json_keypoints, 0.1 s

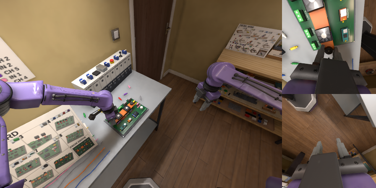R 473 -333 1072, 0 0 -100, 97 26 0, 49. L 476 158 928, 0 0 -100, -92 -40 0, 30. Base. Camera 129 -4 1543, 68 -3 -74, -5 -100 0
{"right": {"points": [473.4, -333.7, 1191.6, 440.0, -342.2, 1071.5, 506.7, -324.2, 1071.6]}, "left": {"points": [476.1, 157.3, 1048.3, 453.3, 147.4, 928.2, 499.4, 167.6, 928.3]}, "base": [0.0, 0.0, 0.000]}

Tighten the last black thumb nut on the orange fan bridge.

{"right": {"points": [473.4, -333.6, 1191.5, 440.0, -342.1, 1071.5, 506.6, -324.1, 1071.5]}, "left": {"points": [476.4, 157.1, 1049.1, 461.4, 137.3, 929.1, 491.6, 177.6, 929.2]}, "base": [0.2, 0.0, 0.000]}
